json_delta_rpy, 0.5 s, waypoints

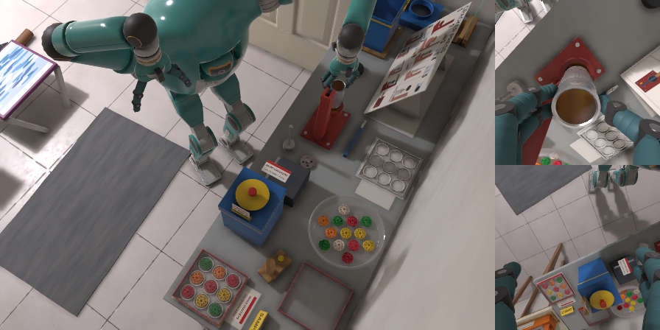R 336 -283 448, 0 0 -100, 0 100 0, 126, tips 0 -75 146, 12 74 147, -12 74 147. L 474 246 203, 0 -1 -100, 34 94 -1, 41, tips 0 29 145, 12 -29 147, -12 -29 147. Base. Camera 1050 -473 1440, -37 23 -90, 57 82 -2

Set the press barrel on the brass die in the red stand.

{"right": {"position": {"x": 0.0, "y": 0.0, "z": -0.1}}, "left": {"position": {"x": -0.6, "y": -0.9, "z": -7.2}, "grip": 0.21, "thumb": {"thumb_x": 0.0, "thumb_y": -16.0, "thumb_z": -4.5}, "index": {"index_x": 0.0, "index_y": 13.5, "index_z": -3.0}, "middle": {"middle_x": 0.0, "middle_y": 13.5, "middle_z": -3.0}}}
